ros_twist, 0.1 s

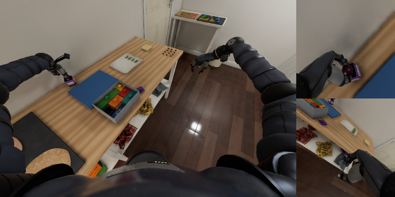R 648 -360 124, -1 2 -100, 57 82 1, 26, tips 15 26 124, 23 67 126, 7 68 125, -10 41 66, -22 39 59. L 691 567 71, 0 0 -100, -77 -63 0, 33, tips 15 -21 125, 24 -69 126, 7 -69 126, -10 -41 60, -21 -41 54. Base. Camera 122 -3 571, 57 -3 -82, -5 -100 0

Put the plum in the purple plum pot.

right_twist: {linear: {x: 0.000, y: 0.000, z: 0.000}, angular: {x: 0.00, y: 0.00, z: 0.00}}
right_gripper: {position: 0.026}
right_thumb: {thumb_x: 0.000, thumb_y: 0.000, thumb_z: 0.000}
right_index: {index_x: 0.000, index_y: 0.000, index_z: 0.000}
right_middle: {middle_x: 0.000, middle_y: 0.000, middle_z: 0.000}
right_ring: {ring_x: 0.000, ring_y: 0.000, ring_z: 0.000}
right_little: {little_x: 0.000, little_y: 0.000, little_z: 0.000}
left_twist: {linear: {x: 0.001, y: 0.000, z: -0.003}, angular: {x: 0.00, y: 0.00, z: 0.00}}
left_gripper: {position: 0.031}
left_thumb: {thumb_x: -0.004, thumb_y: 0.065, thumb_z: 0.005}
left_index: {index_x: 0.003, index_y: -0.021, index_z: 0.004}
left_middle: {middle_x: 0.000, middle_y: -0.009, middle_z: 0.004}
left_ring: {ring_x: 0.000, ring_y: 0.000, ring_z: 0.000}
left_little: {little_x: 0.000, little_y: 0.000, little_z: 0.000}
cmd_vel: {linear: {x: 0.000, y: 0.000}, angular: {z: 0.00}}
